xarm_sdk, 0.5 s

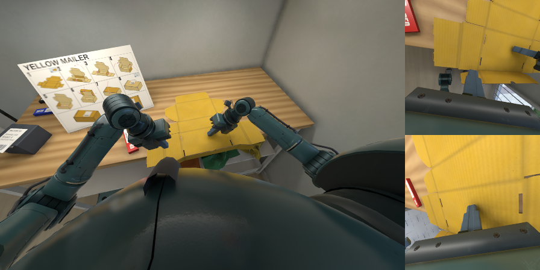R 464 -135 796, 16 54 -83, 8 -84 -53, 0. L 381 60 893, 15 -24 -96, -5 -97 23, 0. Base. Head -13 54. Camera 98 -16 1302, 58 -13 -80, -22 -98 0
right.set_servo_cartesian([464.1, -135.0, 796.4, -147.2, -10.2, -0.9])
right.set_gripper_position(0)
left.set_servo_cartesian([380.6, 60.1, 893.0, 166.3, -8.9, -0.9])
left.set_gripper_position(0)
base.move(0.0, 0.0, 0.0)
head.move(-12.6, 53.7)

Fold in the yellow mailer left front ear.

right.set_servo_cartesian([463.3, -134.3, 779.5, -148.0, -9.6, -1.0])
right.set_gripper_position(1)
left.set_servo_cartesian([303.3, 43.2, 858.3, 166.2, -9.4, 1.7])
